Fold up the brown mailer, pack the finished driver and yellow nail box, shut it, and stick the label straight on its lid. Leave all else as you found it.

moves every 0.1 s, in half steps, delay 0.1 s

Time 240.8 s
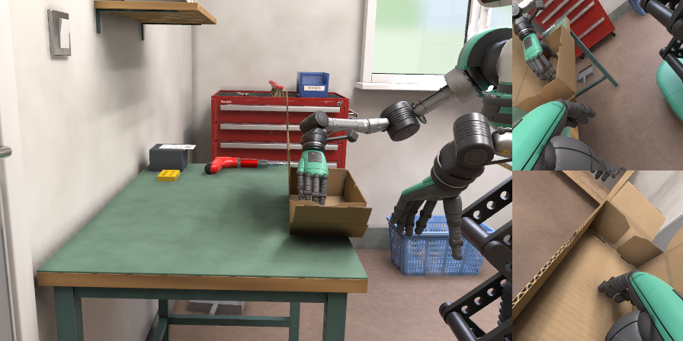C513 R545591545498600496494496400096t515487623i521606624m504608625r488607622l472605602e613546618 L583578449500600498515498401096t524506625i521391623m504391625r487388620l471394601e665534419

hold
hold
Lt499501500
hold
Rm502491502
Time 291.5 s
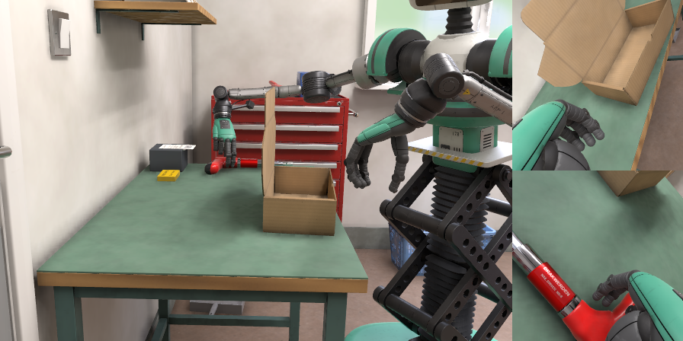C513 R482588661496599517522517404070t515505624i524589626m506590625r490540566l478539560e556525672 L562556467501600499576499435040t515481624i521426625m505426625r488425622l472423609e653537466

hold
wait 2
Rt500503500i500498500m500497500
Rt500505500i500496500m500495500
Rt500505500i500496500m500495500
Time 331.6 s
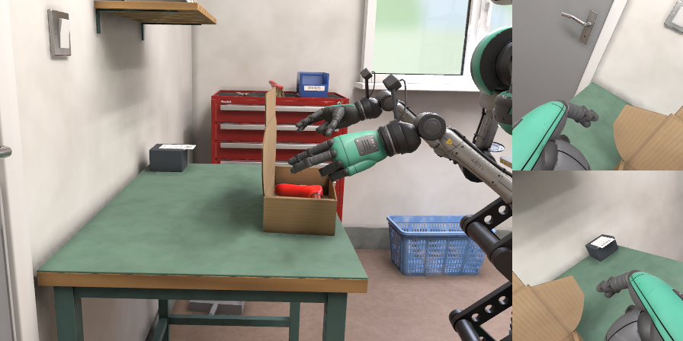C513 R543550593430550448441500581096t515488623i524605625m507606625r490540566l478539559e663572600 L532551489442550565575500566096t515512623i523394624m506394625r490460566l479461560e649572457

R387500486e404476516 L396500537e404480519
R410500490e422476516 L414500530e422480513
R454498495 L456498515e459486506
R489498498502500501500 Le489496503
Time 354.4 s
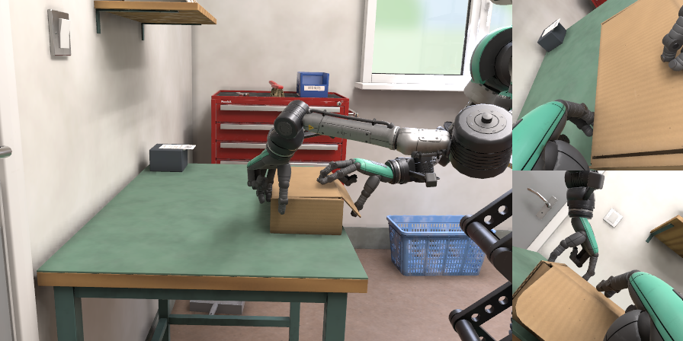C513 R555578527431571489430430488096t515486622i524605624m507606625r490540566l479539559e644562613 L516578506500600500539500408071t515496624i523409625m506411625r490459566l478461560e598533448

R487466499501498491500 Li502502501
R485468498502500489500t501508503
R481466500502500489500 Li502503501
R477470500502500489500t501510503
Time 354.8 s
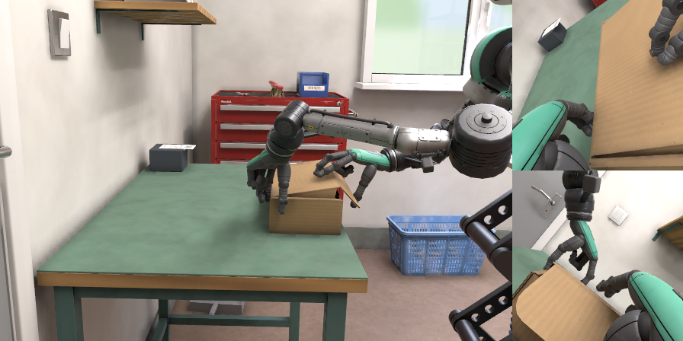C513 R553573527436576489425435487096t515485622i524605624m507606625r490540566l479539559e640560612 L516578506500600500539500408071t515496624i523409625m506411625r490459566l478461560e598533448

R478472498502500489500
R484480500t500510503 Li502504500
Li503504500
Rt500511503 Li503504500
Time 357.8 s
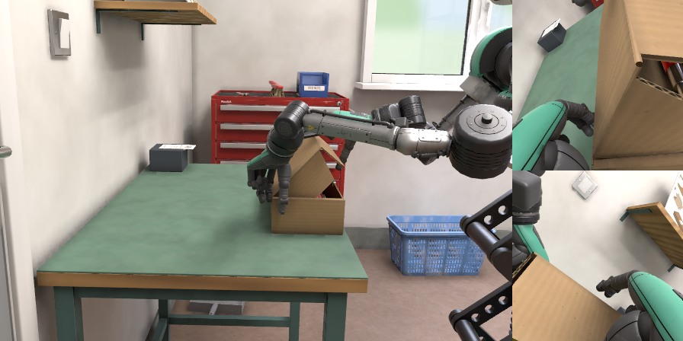C513 R546551532440580511421439511096t516489623i524605624m507606625r490540566l479539559e629559598 L516578506500600500539500408070t515496624i524412625m506411625r490459566l478461560e599533448

R547464496499482506500t499499500
R554472493500478507500
R561482492500472512500e528498554
R560500494499470513500
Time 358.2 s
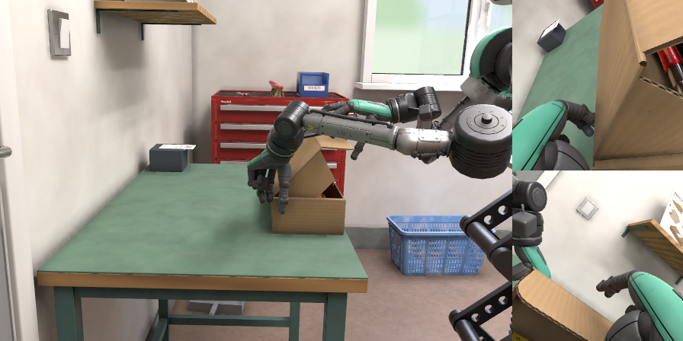C513 R555545530436576500424436500096t516488623i524605624m507606625r490540566l479539559e633559606 L516578506500600500539500408070t515496624i524411626m506411625r490459566l478461560e598533448

R551516496499474513500
R534518497499482509500
R515508498 Li500500499
hold
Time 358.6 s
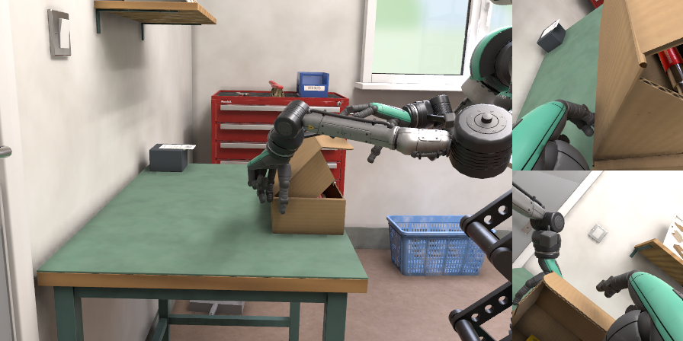C513 R564547529430571489430429489096t515488623i524605624m507606625r490540566l479539559e640559615 L517578506500600500539500408070t515496624i524411626m506411625r490459566l478461560e599533448

hold
R502524501 Li500499500
R504546500
R508556502500498500500
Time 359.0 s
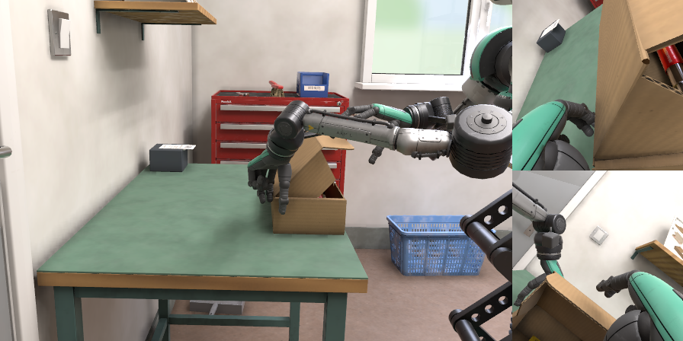C513 R564550529430571489430430488096t515488623i524606624m507606625r490540566l479539559e642560616 L517578506500600500538500408070t515496624i524411625m506411625r490459566l478461560e599533448

R509550501e521504512
R509550501e517502510
R507548500
R500548500
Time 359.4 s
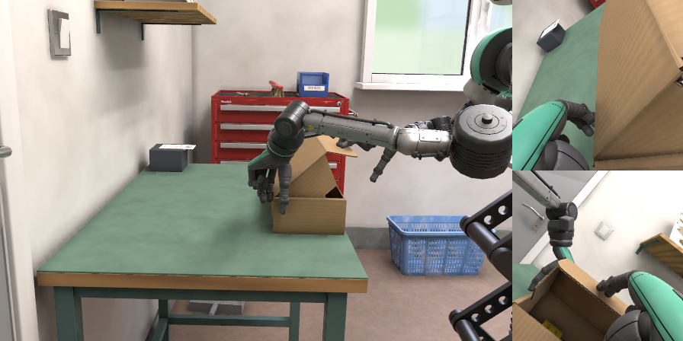C513 R566560529430570488431429488096t515488623i524606624m507607625r490540566l479539559e646561618 L517578506500600500538500408070t515496624i524410625m506411625r490459566l478461560e599533448

R495548501
R487542502
R481536500m499499500 Li500501500
R474530501
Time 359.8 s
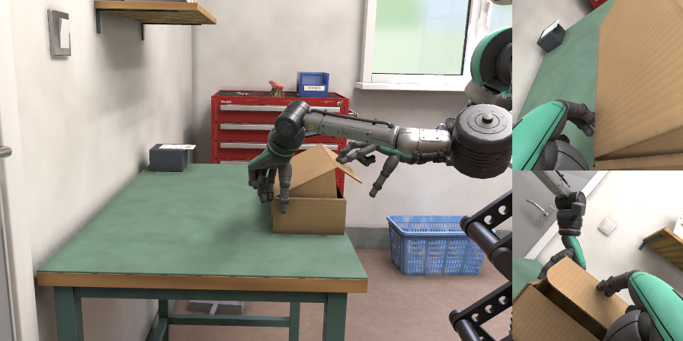C513 R565569529430570488431429488096t515488623i524606624m507607625r490540566l479539559e648562617 L517578506500600500538500408070t515496624i524410625m506411625r490459566l478461560e599533448

R474526501
R480516502
Rm501504501 Li502502501
Rm501507501
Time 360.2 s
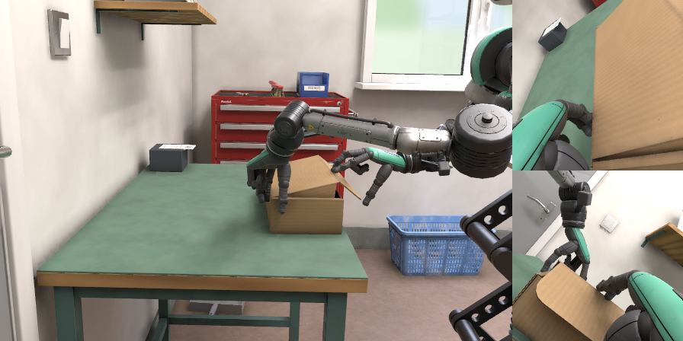C513 R562573529429570488431428488096t515488623i524606624m505600625r490540566l479539559e648562617 L516578506500600500540500408071t515496624i521410625m506411625r490459566l478461560e598533448

Rm501508501 Li503502501
R493502500m501510501
R504496500m501511500e493496503
R513488501m501512499e496494507 Li504503500
R516478500m501510499
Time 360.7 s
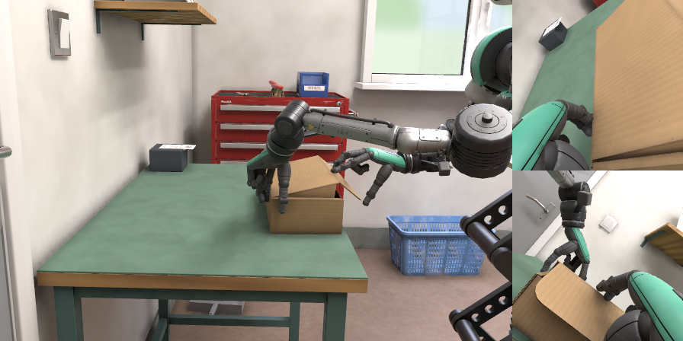C513 R563572529429570489431428488096t515488623i524606624m506606626r490540566l479539559e648562617 L516578506500600500540500408070t515496624i521410626m506411625r490459566l478461560e598533448

R514472499499500497500m501506499 Li505502500
R502464501m500497500 Li503500500
R485456502500504500500m500494500
R475452503 Li501499500
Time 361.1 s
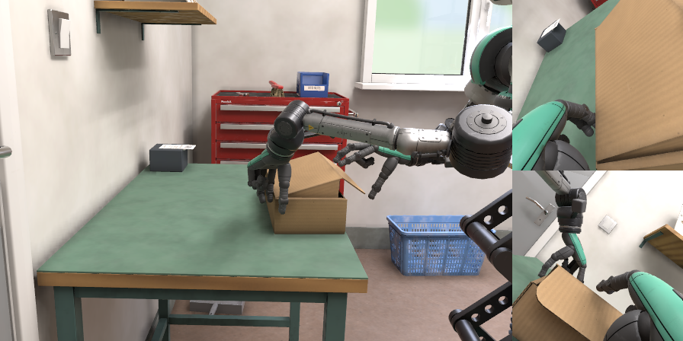C513 R565566530430571488430429489096t515488623i524606624m507611625r490540566l479539559e647561617 L517578506500600500539500408069t515496624i526413626m506411625r490459566l478461560e599533448

R476458504500504500500
R485472502m500499500 Li500498500
R495488501 Li499498500
hold
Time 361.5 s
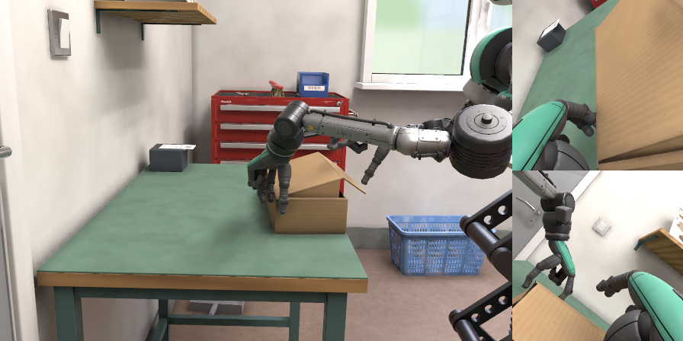C513 R561559530430571490430429490096t515488623i524606624m507607625r490540566l479539559e644561616 L517578506500600500539500408069t515496624i526412626m506411625r490459566l478461560e599533448

Li499499500
hold
Ri499500500r500500501 Li499500500
Ri498500500m499500500r500499514l501498506
Ri498500500m498500500r498511539l500500526
Ri498500500r495545553l497522545
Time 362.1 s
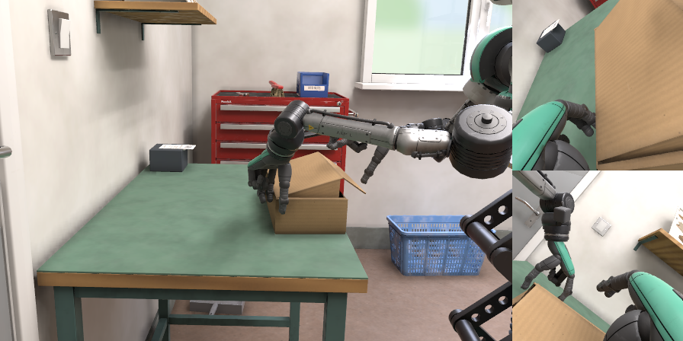C513 R561559530430571490430429490096t515488623i523606624m506607625r490538575l480538563e644561616 L517578506500600500538500408070t515496624i524411626m506411625r490459566l478461560e599533448

Rm498500500r496567538l492558538
Rr499549515l491559517
Rr502526500l497537499
Rr502509499l500515495
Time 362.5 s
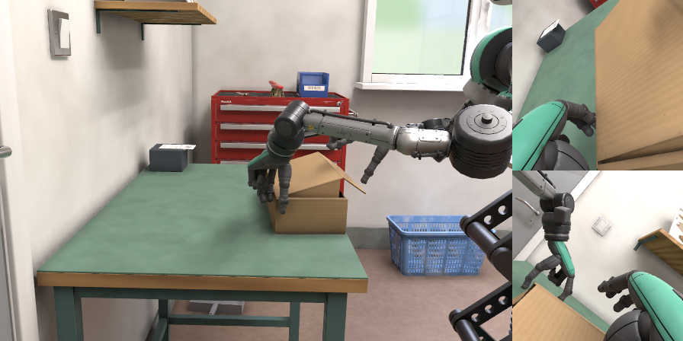C513 R561559530430571490430429490096t515488623i521606624m504607625r486600622l471593607e644561616 L517578506500600500538500408070t515496624i524411626m506411625r490459566l478461560e599533448

R503502499t500502501i500497501m500497500r501498499l501501500
R506512494t500504501i500495501m500495500r500497499
R511524490499502502500t500505501m500495500r500496500e506506494
R511530486t500507501i500494500m500495500r500496500
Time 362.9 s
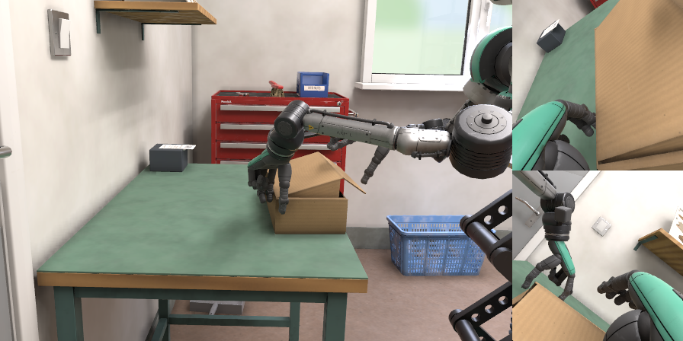C513 R561561530430570490430429491096t515490624i521601625m504603625r488601621l472598606e644561615 L517578506500600500538500408070t515496624i524411626m506411625r490459566l478461560e599533448

R507526485501502503500m500495500
R497518486m500495500
R485508491
R478500494
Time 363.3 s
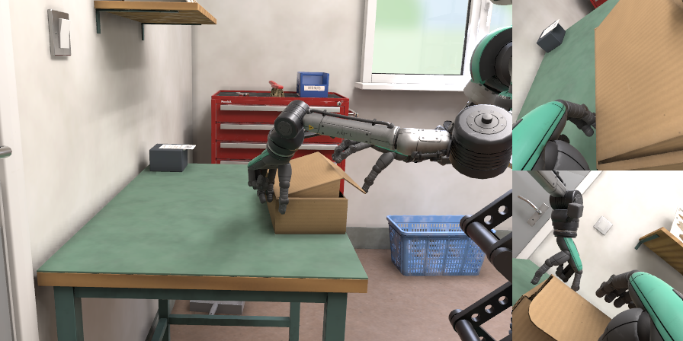C513 R562566527429569491431428491085t516496625i521596625m504597625r488597622l472598606e645563612 L517578506500600500538500408070t515496624i524411626m506411625r490459566l478461560e599533448

R479498496499500497500
R480496498t499497499i500499500
R484494500t500502501i500496501m500498501r500493500l500494502
R491496499501500498500t500501500i500500501m501500500r500499500l500499500
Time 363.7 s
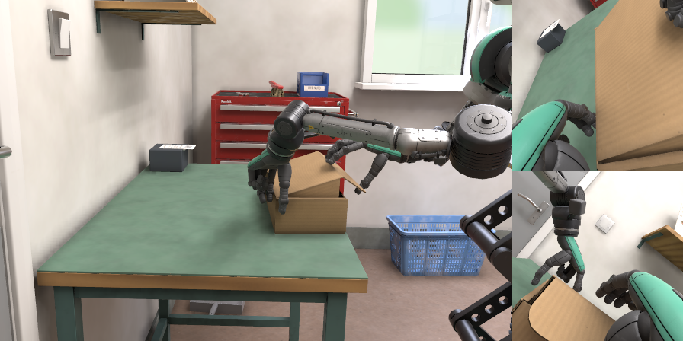C513 R557565526429570491430429492085t515496625i521596625m504596625r488597622l472597606e642562611 L517578506500600500538500408070t515496624i524411626m506411625r490459566l478461560e599533448

R496498500i500501500m500501500l500501499
Rl500502500
hold
R502498501499500497500t500496500i500504500m500504500r500505500l500502499
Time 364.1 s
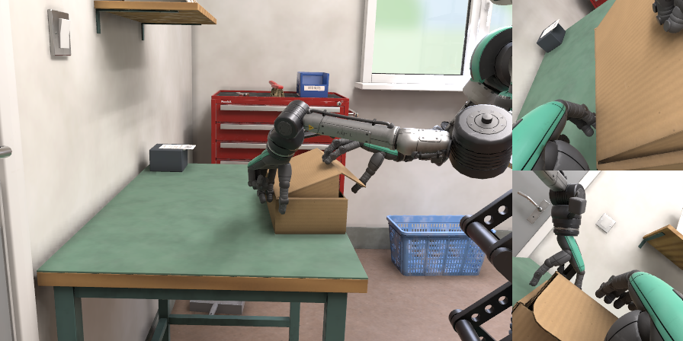C513 R556565526430571492430429491084t515497625i521596626m504597625r488596622l472596606e642562610 L517578506500600500538500408070t515496624i524411626m506411625r490459566l478461560e599533448

R504492500502500485500t500491499i500507500m500509500r500510500l500508496
R505488499504500470500t500492498m500509500r500509500e475490492
R499484497504500463500i500505499e461486483
R488484497505500465500i500503499r500502500
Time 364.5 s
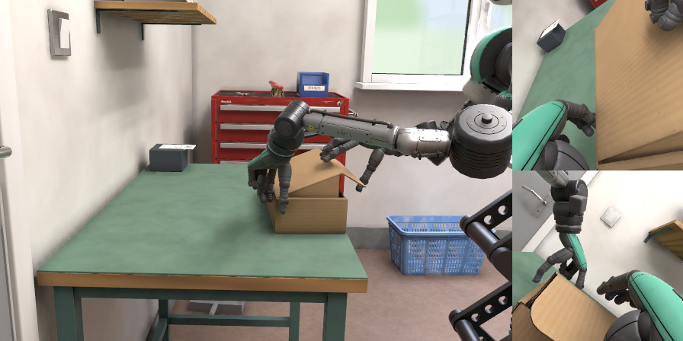C513 R557564526441580493421440490096t515489623i521603625m504605625r488606622l472604603e637561609 L517578506500600500538500408070t515496624i524411626m506411625r490459566l478461560e599533448

R483488497505500477500
R482492499
R483498501
R483496501
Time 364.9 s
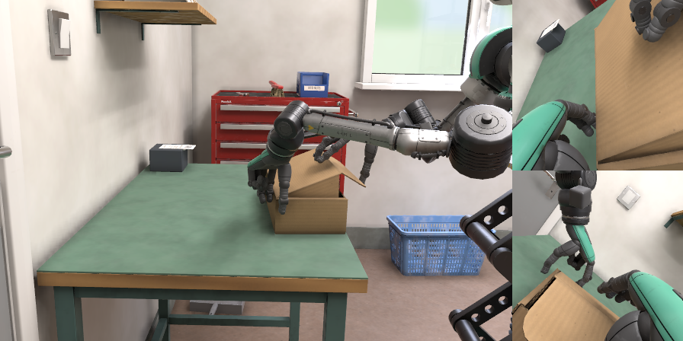C513 R554562526452588495413452489096t516486622i521604625m504606625r488607622l472604602e633559606 L517578506500600500538500408070t515496624i524411626m506411625r490459566l478461560e599533448

R488498500
Rt499503501
R497500501
Rt499504501
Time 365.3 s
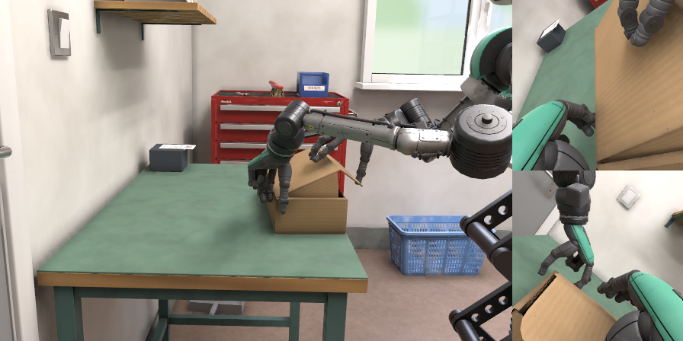C513 R553562525452588494413452489096t516485622i521604625m504606625r488607622l472604602e632559605 L517578506500600500538500408070t515496624i524411626m506411625r490459566l478461560e599533448

Rt499505501
hold
Rt498505501
hold
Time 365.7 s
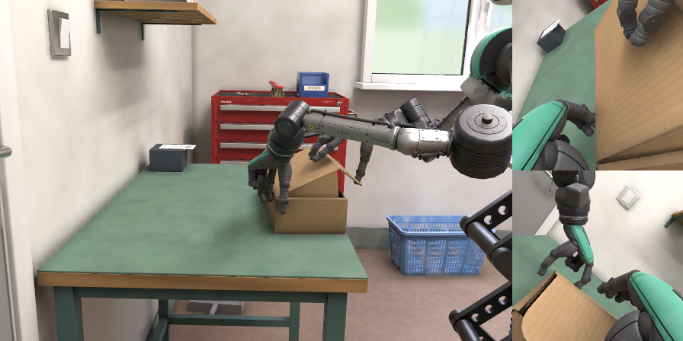C513 R553562526452588494413452489096t516488623i521604625m504606625r488607622l472604602e632559605 L517578506500600500538500408070t515496624i524411626m506411625r490459566l478461560e599533448

R500500500
Rt499503500
hold
hold
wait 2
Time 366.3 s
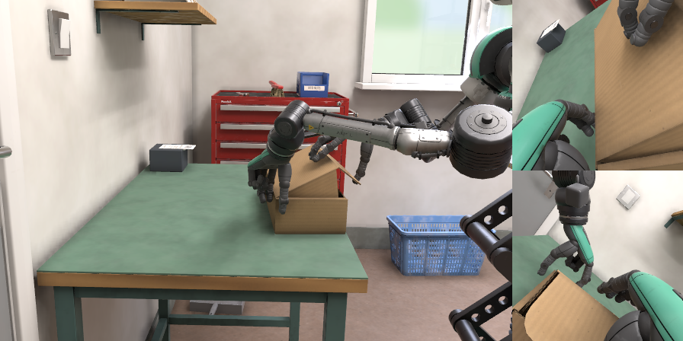C513 R553562526452587494413452489096t515491623i521604625m504606625r488607622l472604602e632559605 L517578506500600500538500408070t515496624i524411626m506411625r490459566l478461560e598533448

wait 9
Rt500501501
hold
hold
Rt500502500
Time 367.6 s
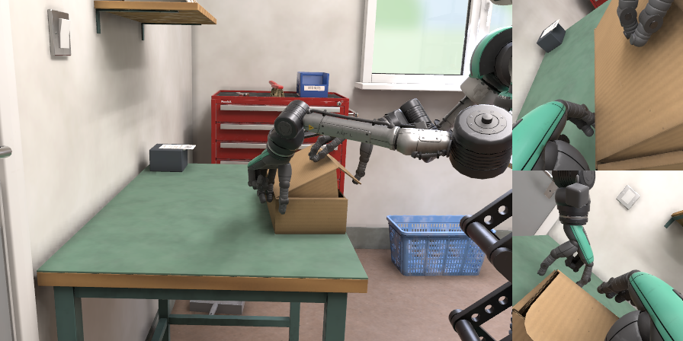C513 R553562526452587494413452489096t515490623i521604625m504606625r488607622l472604602e632559605 L517578506500600500538500408070t515496624i524411626m506411625r490459566l478461560e599533448

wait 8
Rt501501501
hold
hold
Rt500502500
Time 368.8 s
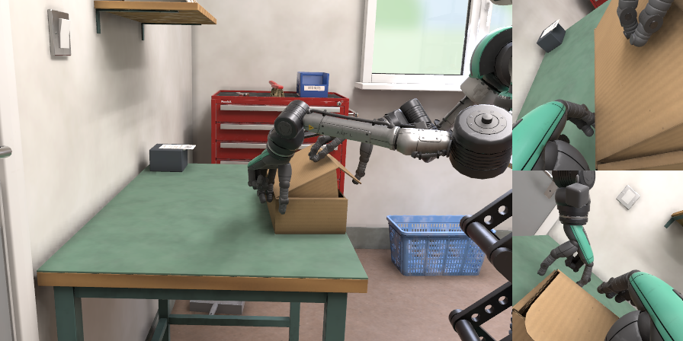C513 R553562526452587494413452489096t516490623i521604625m504606625r488607622l472604602e632559605 L517578506500600500538500408070t515496624i524411626m506411625r490459566l478461560e599533448

hold
hold
Rt500502501
Rt500502501
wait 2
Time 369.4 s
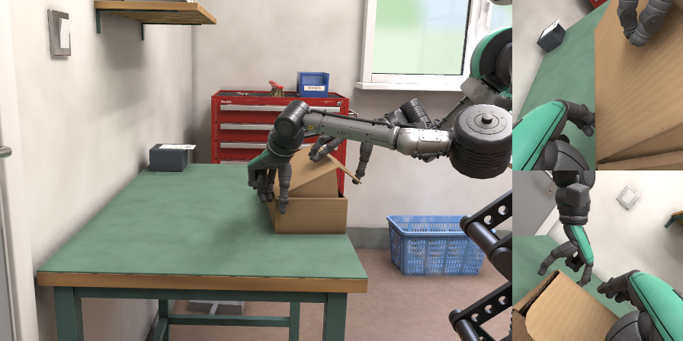C513 R553562526452588494413452489096t516491623i521604625m504606625r488607622l472604602e632559605 L517578506500600500538500408070t515496624i524411626m506411625r490459566l478461560e599533448

Rt500502500
Rt500501500
hold
Rt500502500
Rt500502500
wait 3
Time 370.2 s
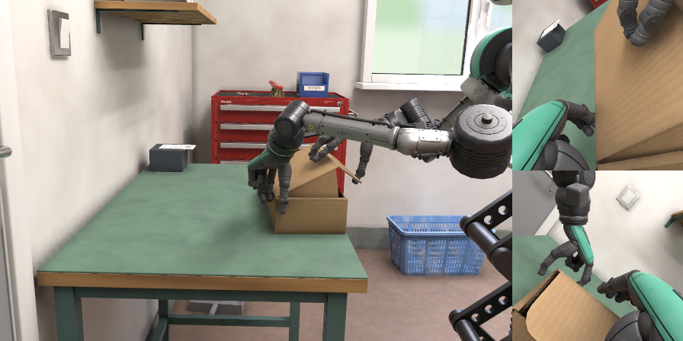C513 R553562526452587494413452489096t516491623i521604625m504606625r488607622l472604602e632559605 L517578506500600500538500408070t515496624i524411626m506411625r490459566l478461560e599533448

hold
hold
hold
hold
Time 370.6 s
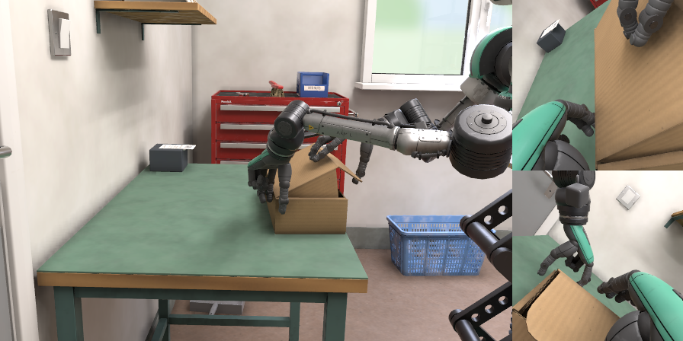C513 R553562526452587494413452489096t516491623i521604625m504606625r488607622l472604602e632559605 L517578506500600500538500408070t515496624i524411626m506411625r490459566l478461560e599533448

hold
hold
hold
hold
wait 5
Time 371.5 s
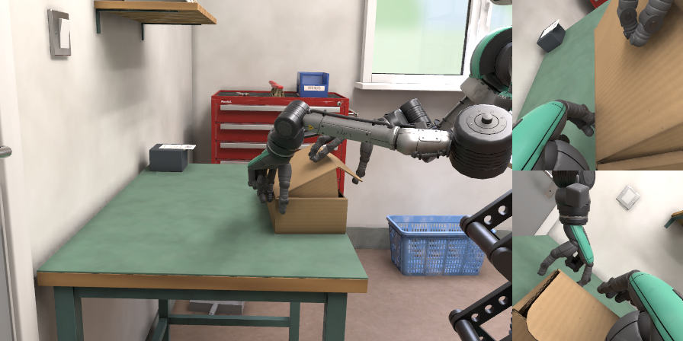C513 R553562526452587494413452489096t516491623i521604625m504606625r488607622l472604602e632559605 L517578506500600500538500408070t515496624i524411626m506411625r490459566l478461560e599533448

hold
hold
hold
hold
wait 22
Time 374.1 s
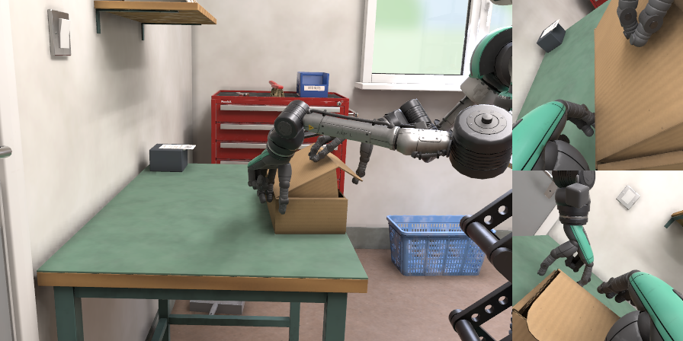C513 R552562526452587494413452489096t516491623i521604625m504606625r488607622l472604602e632559605 L517578506500600500538500408070t515496624i524411626m506411625r490459566l478461560e599533448

hold
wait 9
R488498500
R478498498
R471496499
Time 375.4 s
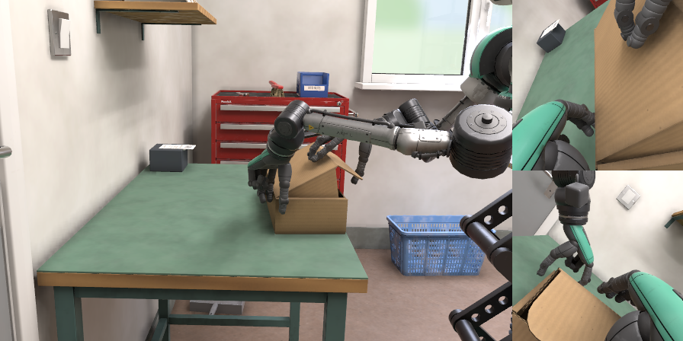C513 R550562525452588494413452489096t516491622i521604625m504606625r488607622l472604602e631558605 L517578506500600500538500408070t515496624i524411626m506411625r490459566l478461560e599533448

R471496499
R480496498
hold
hold
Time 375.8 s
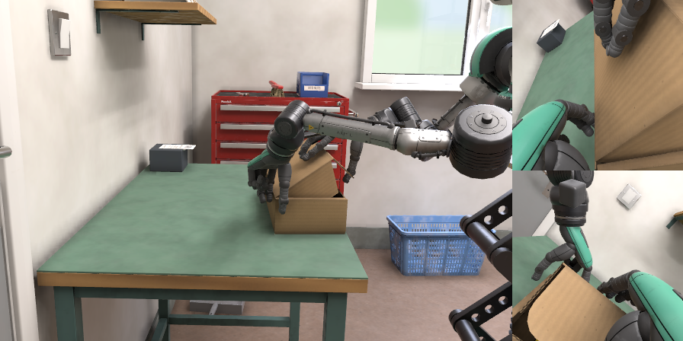C513 R547561525452588494413452489096t515491622i521604625m504606625r488607622l472604602e629558603 L517578506500600500539500408070t515496624i523411626m506411625r490459566l478461560e598533448

Li500500499
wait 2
Li501500500
hold
R497500501
R486500501
R472498500 Li501500501
R466498498
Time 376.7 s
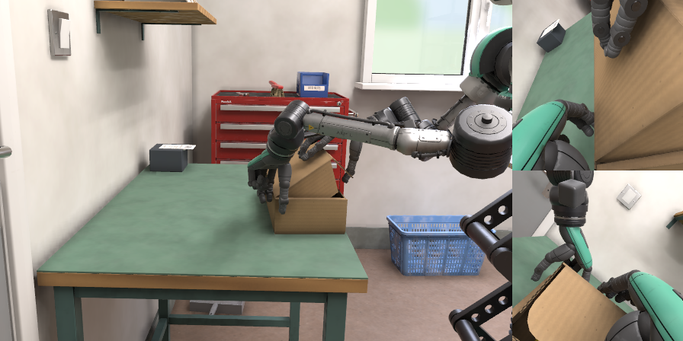C513 R545561525452588494413452489096t516491622i521604625m504606625r488607622l472604602e628557602 L517578506500600500539500408070t515496624i523411625m506411625r490459566l478461560e598533448

R466498498
R468496499499500502500e484488495 Li501501500
R471496499498500503500
R472496500
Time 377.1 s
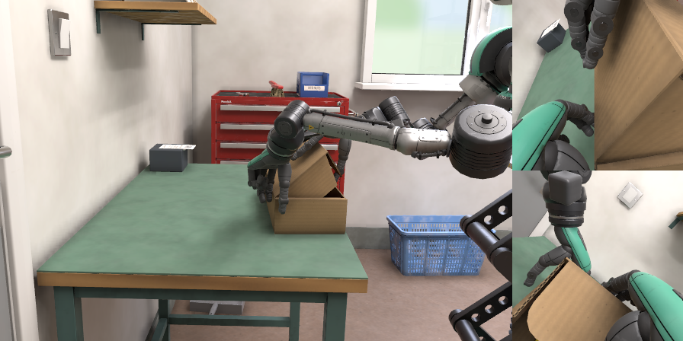C513 R538561525452587494413451489096t516490622i521604625m504606625r488607622l472604602e625555601 L517578506500600500539500408070t515496624i524410626m506411625r490459566l478461560e598533448

R472498500 Li501501500
R474498501
R477500500
R478500498 Li501502500
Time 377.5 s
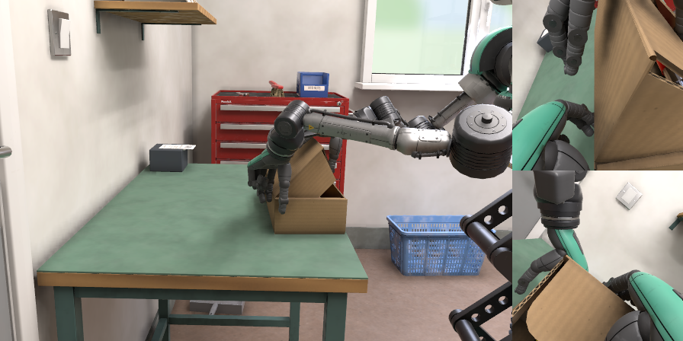C513 R533560524451587494414451489096t516490622i521604625m504606625r488607622l472604602e623554599 L516578506500600500539500408070t515496624i524410625m506411625r490459566l478461560e598533448

R479500499t499502501
R487498499
hold
R497500501501500503500
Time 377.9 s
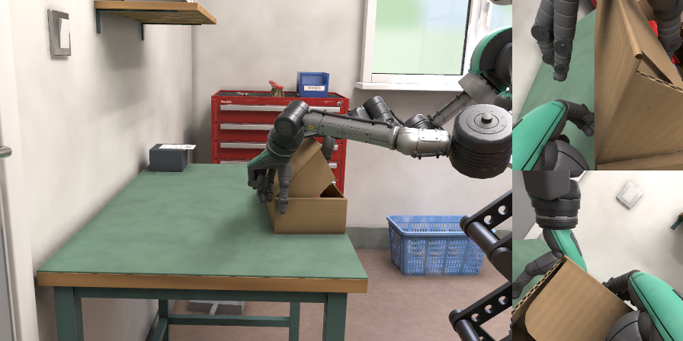C513 R530560524451587494414451489096t515488622i521604625m504606625r488607622l472604602e622553598 L516578506500600500539500408070t515496624i524411625m506411625r490459566l478461560e598533448

R499500502
hold
R500500500
Rt499504501
hold
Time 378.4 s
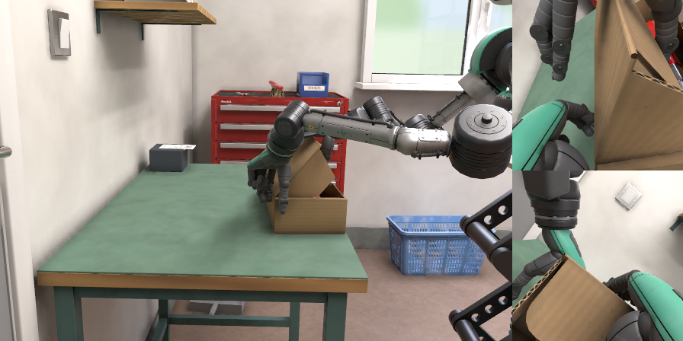C513 R530560524450587494414450489096t515490623i521604625m504606625r488607622l472604602e622553598 L516578506500600500539500408070t515496624i524411625m506411625r490459566l478461560e598533448

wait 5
Li502501500
hold
Rt499502500
Li501501500
Rt499502501
Rt499501500
hold
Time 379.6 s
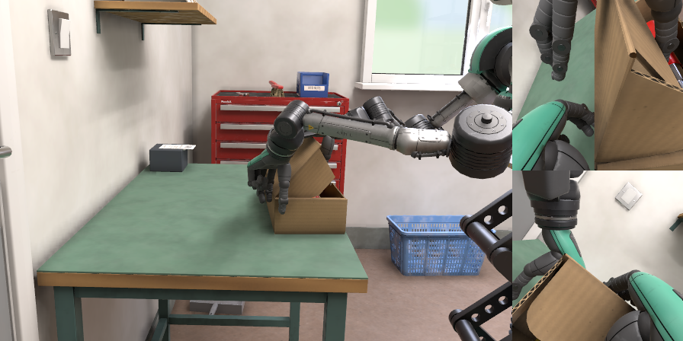C513 R530560524450587494414450489096t515489623i521604625m504606625r488607622l472604602e622553598 L516578506500600500539500408070t515496624i524411625m506411625r490459566l478461560e598533448

hold
hold
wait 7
R516498500 Li500501501
R535494500
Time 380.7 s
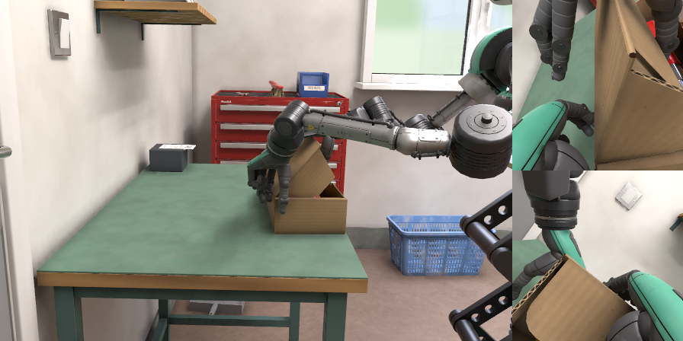C513 R531560524450587494414450489096t515490622i521604625m504606625r488607622l472604602e623553599 L516578506500600500539500408070t515496624i524410625m506411625r490459566l478461560e598533448

R544488501t500502501
R543482503e510504515
R541474502499500502500e507500516
R541470502501500503500 Li501502500
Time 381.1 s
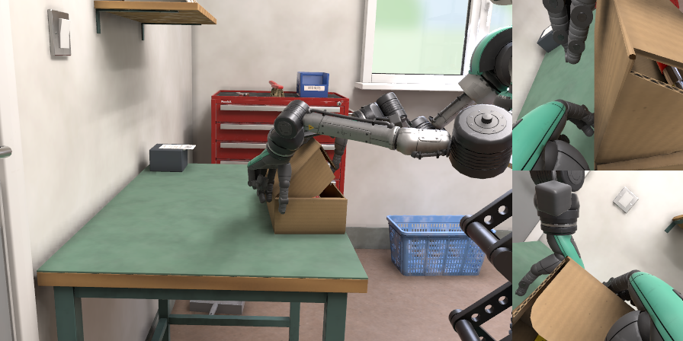C513 R539556524450586494414449489096t515491623i521604625m504606625r488607622l472604602e625555601 L516578506500600500539500408070t515496624i523410626m506411625r490459566l478461560e598533448

R539464500501500503500 Li501502499
R535458500501500503500t500499500
R525452501499500502500t500497500
R516448500499500502500t500496500 Li501500500
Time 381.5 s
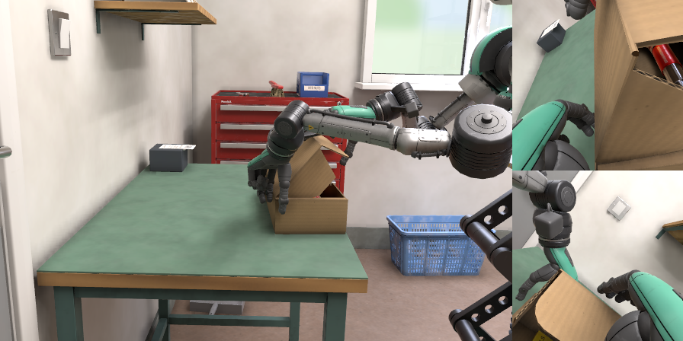C513 R546548525448585493416447489096t515490623i521604625m504606625r488607622l472604602e625554602 L517578506500600500539500408070t515496624i524412625m506411625r490459566l478461560e599533448

R504448500
R494450499
R482458499 Li501500500
R475468499e475478492
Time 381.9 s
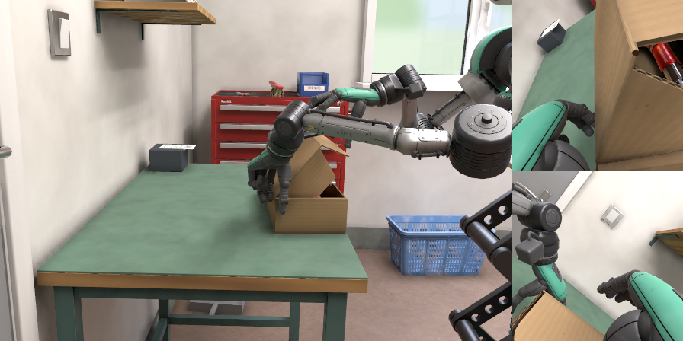C513 R545538525448585493416447490096t515488623i521604625m504606625r488607622l472604602e621552600 L517578506500600500539500408070t515496624i524411625m506411625r490459566l478461560e599533448

R481480500
hold
hold
Li500499501
hold
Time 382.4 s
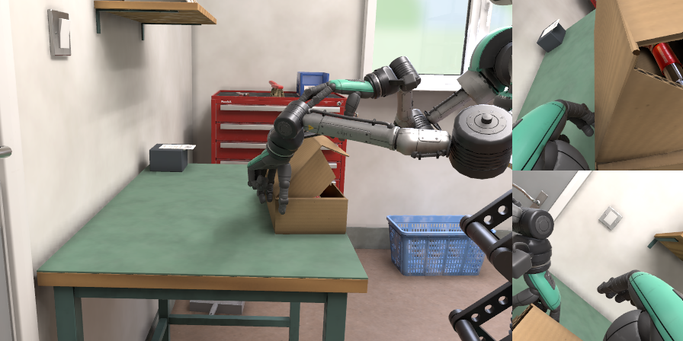C513 R543536525448585493416447490096t515488623i521604625m504606625r488607622l472604602e619550599 L517578506500600500539500408070t515496624i524410626m506411625r490459566l478461560e599533448

hold
R496510500
R492522498
R491528499 Li500501499
R491526499
